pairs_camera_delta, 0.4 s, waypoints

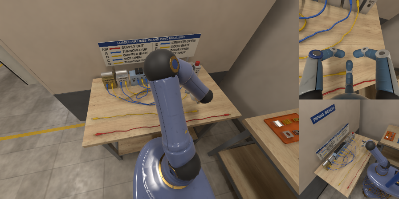R 308 -41 778, 20 -9 98, 96 23 -17, 24, tips 0 -20 133, 18 10 132, -17 10 133. Base. Head -12 52. Camera 711, 0 -62 -79

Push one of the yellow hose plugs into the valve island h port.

position x=-6 y=+103 z=-27 rotation rx=-18.0 ry=+19.8 rz=+17.6 grip=+1 thumb thumb_x=+0 thumb_y=+0 thumb_z=+0 index index_x=+0 index_y=+0 index_z=+0 middle middle_x=+0 middle_y=+1 middle_z=+0 | base forward=+0 left=+0 turn_left=+0.0
